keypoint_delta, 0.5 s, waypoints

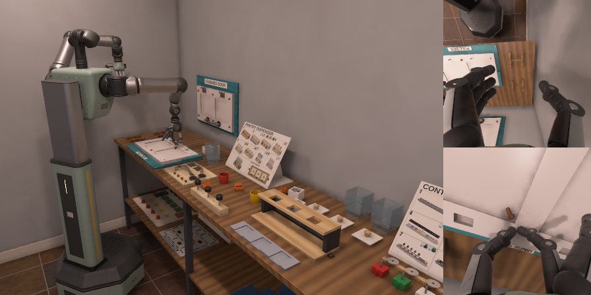R -321 735 2284, -1 100 0, -86 -1 52, 0, tips 0 -10 145, 23 102 129, 0 7 147, -23 103 129. L -745 347 2520, 0 100 -1, -44 1 90, 76, tips 0 48 145, 23 -46 147, 0 -46 146, -23 -46 147. Base. Camera 1619, 0 32 95, 100 0 0

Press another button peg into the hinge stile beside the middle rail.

R497503479504500505499500493t500513495i500494505m500481491r500492506 L500500500498499504502499496t500500500i500500500m500500500r500500500 B500500500
